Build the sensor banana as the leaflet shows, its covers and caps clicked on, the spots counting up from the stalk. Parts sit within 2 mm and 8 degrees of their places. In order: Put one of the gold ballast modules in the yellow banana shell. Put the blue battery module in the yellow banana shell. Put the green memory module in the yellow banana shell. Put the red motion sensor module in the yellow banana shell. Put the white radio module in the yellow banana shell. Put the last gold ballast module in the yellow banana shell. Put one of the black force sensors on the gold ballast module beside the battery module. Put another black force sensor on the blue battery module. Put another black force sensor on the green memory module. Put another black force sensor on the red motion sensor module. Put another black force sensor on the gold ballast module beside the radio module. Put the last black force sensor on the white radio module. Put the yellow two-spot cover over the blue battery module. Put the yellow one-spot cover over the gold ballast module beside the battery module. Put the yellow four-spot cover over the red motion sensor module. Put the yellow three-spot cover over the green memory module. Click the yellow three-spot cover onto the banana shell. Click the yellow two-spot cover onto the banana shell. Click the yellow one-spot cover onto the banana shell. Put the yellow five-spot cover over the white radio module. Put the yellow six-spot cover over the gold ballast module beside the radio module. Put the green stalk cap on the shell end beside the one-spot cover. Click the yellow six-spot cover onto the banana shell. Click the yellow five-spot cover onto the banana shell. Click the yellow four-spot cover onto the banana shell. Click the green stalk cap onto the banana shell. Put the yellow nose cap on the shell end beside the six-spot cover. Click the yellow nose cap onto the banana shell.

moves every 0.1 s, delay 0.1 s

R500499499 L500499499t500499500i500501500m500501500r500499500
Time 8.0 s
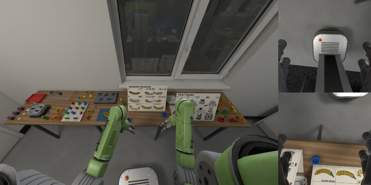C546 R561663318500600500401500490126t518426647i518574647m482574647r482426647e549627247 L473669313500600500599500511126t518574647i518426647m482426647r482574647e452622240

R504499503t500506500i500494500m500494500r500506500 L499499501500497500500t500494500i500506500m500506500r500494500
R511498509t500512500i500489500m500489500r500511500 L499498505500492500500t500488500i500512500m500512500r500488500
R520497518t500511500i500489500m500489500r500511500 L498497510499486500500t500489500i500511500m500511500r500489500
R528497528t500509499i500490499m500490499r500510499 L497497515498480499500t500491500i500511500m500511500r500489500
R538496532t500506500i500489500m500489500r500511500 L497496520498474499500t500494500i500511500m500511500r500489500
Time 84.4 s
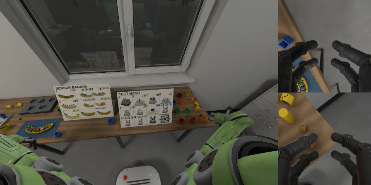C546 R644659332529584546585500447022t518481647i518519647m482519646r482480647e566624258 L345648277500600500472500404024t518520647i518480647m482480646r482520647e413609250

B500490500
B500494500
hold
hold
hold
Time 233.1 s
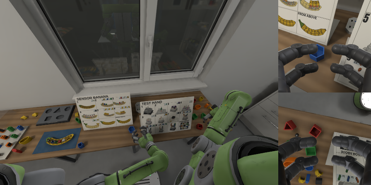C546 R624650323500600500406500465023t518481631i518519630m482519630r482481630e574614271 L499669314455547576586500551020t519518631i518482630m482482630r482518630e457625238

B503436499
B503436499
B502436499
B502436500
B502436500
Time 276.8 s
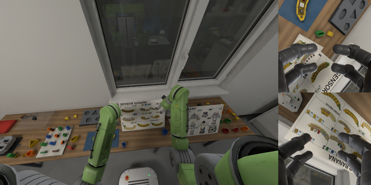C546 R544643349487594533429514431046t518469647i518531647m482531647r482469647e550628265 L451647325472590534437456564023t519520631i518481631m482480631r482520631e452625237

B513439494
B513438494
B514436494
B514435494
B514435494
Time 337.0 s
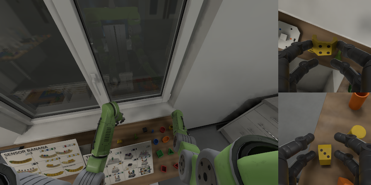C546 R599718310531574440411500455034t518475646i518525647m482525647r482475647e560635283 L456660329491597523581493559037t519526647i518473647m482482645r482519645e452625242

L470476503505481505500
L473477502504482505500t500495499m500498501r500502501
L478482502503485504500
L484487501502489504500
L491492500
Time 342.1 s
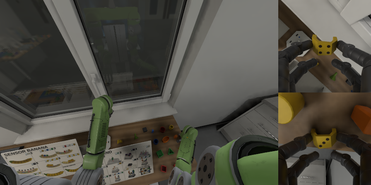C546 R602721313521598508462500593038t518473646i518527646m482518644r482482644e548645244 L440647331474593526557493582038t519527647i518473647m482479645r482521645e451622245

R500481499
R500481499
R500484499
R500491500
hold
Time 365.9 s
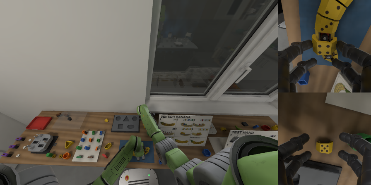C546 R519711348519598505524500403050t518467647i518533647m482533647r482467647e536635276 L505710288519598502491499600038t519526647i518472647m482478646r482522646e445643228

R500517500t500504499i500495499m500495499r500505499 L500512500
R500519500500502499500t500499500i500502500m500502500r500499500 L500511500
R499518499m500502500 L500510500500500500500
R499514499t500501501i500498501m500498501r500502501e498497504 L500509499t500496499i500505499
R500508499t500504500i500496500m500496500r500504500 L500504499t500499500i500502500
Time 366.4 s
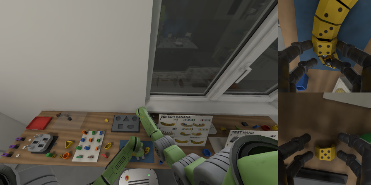C546 R519721348521598503519499402047t518468646i518531646m482531646r482470646e534635279 L505716289520598501491501600038t519526647i518472647m482479646r482521646e446644228

R500503499t500504500i500495500m500495500r500505500 Lt500501500i500499500m500499500r500501500
R501501498t500505500i500496500m500496500r500504500 L500500499t500502500i500499500m500498500r500502500
Rt500502500i500496499m500496499r500504499 Lt500502500i500498500m500497500r500503500
Rt500504499i500493498m500492498r500509498 Lt500502500i500498500m500497500r500503500
Rm500492498 Lt500505500i500495500m500492500r500508500
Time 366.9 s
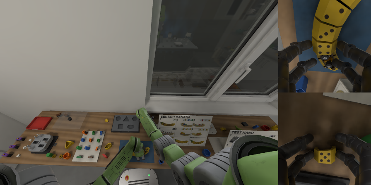C546 R519723349520598504519500402034t518474646i518524646m482527647r482473647e534635279 L505717289520598501491501600042t519529647i518470647m482477646r482523646e446644229

Lt500504500i500497500m500492501r500508501
R500499499
R500493499 Lr500504501
R500486499 Li500500499m500498500r500502500
R500481500
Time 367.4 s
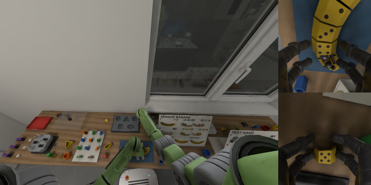C546 R519721348521598504519500402027t518477645i518520645m482527646r482473647e535635278 L505717289520598501491501600050t519533647i518467647m482469647r482532647e446644228

R500481499
R500481500
R500485499
R500491500
R500497499
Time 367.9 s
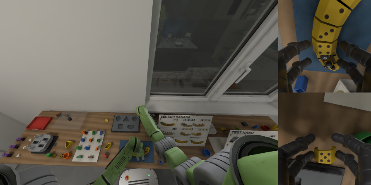C546 R519712348520598504519500402027t518477645i518520645m482527646r482473647e536634276 L505717289520598501491501600049t519533647i518467646m482468647r482532647e446644229

hold
hold
hold
hold
L499491499
L497481500500501501500
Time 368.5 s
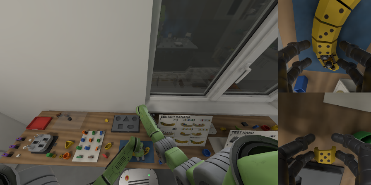C546 R519712348521598504519500402027t518477645i518520645m482527646r482473646e535634276 L505716289520598501491501600049t519533647i518467646m482468647r482532647e446644228

L490472501500502502500
L481466503500503503500t500499500i500501500
L470463506500506505500
L459464508499508507500
L453467511500510508500
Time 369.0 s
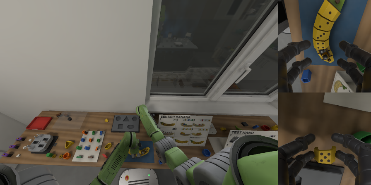C546 R519712348520598504519500402027t518477645i518520645m482527646r482473646e535634277 L492698292514599500500500600048t519532647i518468646m482468647r482532646e445641225

R500498499 L453470515500512509500
R499492495 L456468521500515510500
R498486489500498500500 L461466527501517511500
R494484476500495500500 L466464532501519512500
R490485463500493500500 L470463534501520512500
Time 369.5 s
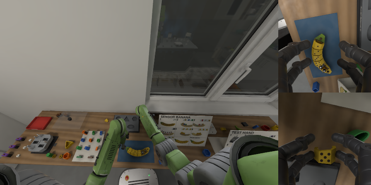C546 R517707343520598505523500403027t518477645i518520645m482527646r482473646e537635270 L469680304497600500528501596048t519532647i518468646m482468647r482532646e450634232

R490488453500493500500 L474463534502520511500
R490492448500493500500 L477464534503520510500
R492496445500494500500 L480466532504520510500
R494498445499496500500 L483469531504519509500
R497500445 L485471529504517508500
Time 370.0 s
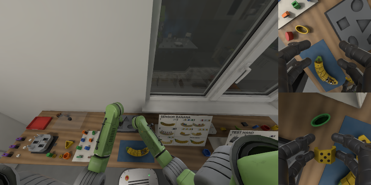C546 R512703316519598508534501406027t518477645i518520645m482527646r482473646e546638249 L456662323481598509561504579048t519532647i518468646m482468647r482532646e453625246

R498503446 L487472527504516507500
R499509450 L488475525505515506500
R500514457 L489477522505513505500
R500516471499500500500 L492481517504511504500
R500515484 L495486512503508503500
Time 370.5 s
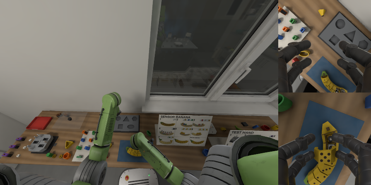C546 R512708293519598508534501406027t518477645i518520645m482527646r482473646e557638238 L449649336475594522579507561048t519532647i518468646m482468647r482532646e454620253

R500509493 L497493506
hold
hold
hold
hold
L500499499
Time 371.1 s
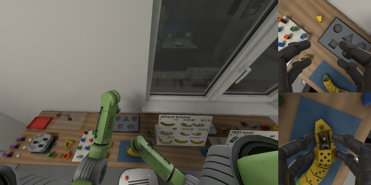C546 R512710291519598507534500406027t518477645i518520645m482527646r482473646e558638237 L449647338475594524581507559048t519532647i518468646m482468647r482532646e454620254

R500502499
R499508498
R499511498
R500511498
R500510499
R500510499
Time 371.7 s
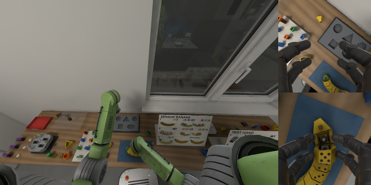C546 R512715291519598507534500406027t518477645i518520645m482527646r482473646e557639238 L449647338475594524581507559048t519532647i518468646m482468647r482532646e454620254

R500507499t500499500i500501500m500493498r500507498
Rt500496500i500506501m500498499r500502499
Rt500492501i500511502m500504500r500496500
Rt500492501i500511501m500505500r500495500
Ri500508501m500505500r500495500
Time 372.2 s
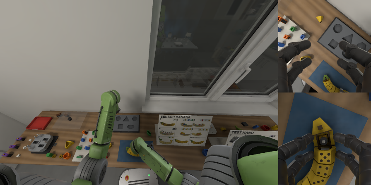C546 R511718291519598507534500406040t518471646i518527646m482529646r482471646e557640238 L449647338475594524581507559048t519532647i518468646m482468647r482532646e454620254

Rr500497500
hold
hold
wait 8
R500492500
R500482501500498500500
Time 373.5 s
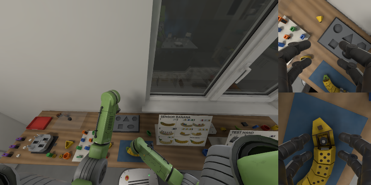C546 R512717291519598507534500406049t518468646i518532647m482533646r482467646e557640238 L449647338475594524581507559048t519532647i518468646m482468647r482532646e454620254

R500471505500495500500
R501463510501492499500t500501500i500499500m500499500r500501500
R501456519501486498500t500503499i500495499m500495499r500505499
R501452527502480498500t500501500i500499500m500499500r500501500
R501451531504476498500
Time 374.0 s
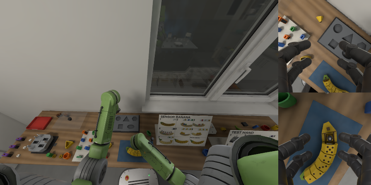C546 R512698298518598512550501414045t518469646i518530646m482530646r482470646e556635238 L449647338475594524581507559048t519532647i518468646m482468647r482532646e454620254

R501452533505475497500
R502452532506475497500
R503451530506476499500
R504452527506477499500
R504454525507479500500
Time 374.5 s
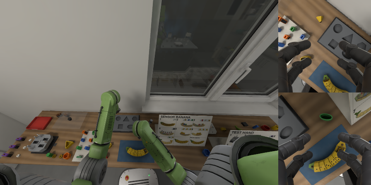C546 R513671316511595528584507446046t518469646i518531647m482531646r482469646e553629240 L449647338475594524581507559048t519532647i518468646m482468647r482532646e454620254

R503458522507482500500e496487503 Le500501500
R503462520506483501500
R502465518505485501500
R502469515504487501500
R502475511503490501500
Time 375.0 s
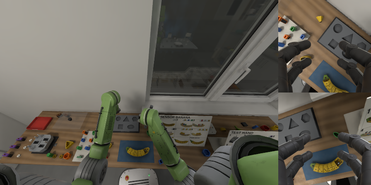C546 R514651328498592540596512477046t518469646i518531647m482531646r482469646e550624243 L449648338475594524581507559048t519532647i518468646m482468647r482532646e454621254

R502482507503493501500
R501491503
hold
hold
hold
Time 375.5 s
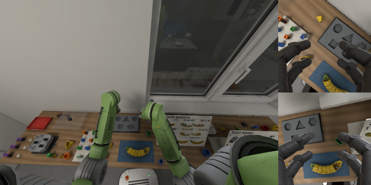C546 R514645331494590542598514485046t518469646i518531647m482531646r482469646e550623244 L449648338475594524581507559048t519532647i518468646m482468647r482532646e454621254

B499498500
R500499499 B498493500
B497486500
B495480499
B494475499
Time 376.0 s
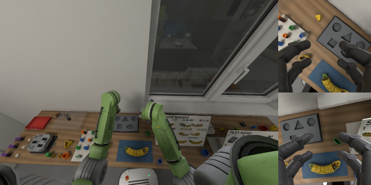C546 R515645331494590542598513485046t518469646i518531647m482531646r482469646e552623243 L449648338475594524581507559048t519532647i518468646m482468647r482532646e456621254

B493470499
B491464498
B490460498
B489456498
B488452498
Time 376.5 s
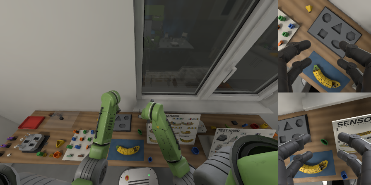C546 R514645331494590542598513485046t518469646i518531647m482531646r482469646e550623243 L449648338475594524581507559048t519532647i518468646m482468647r482532646e454621254

B487448498
B486444498
B485442498
B485439498
B484437497
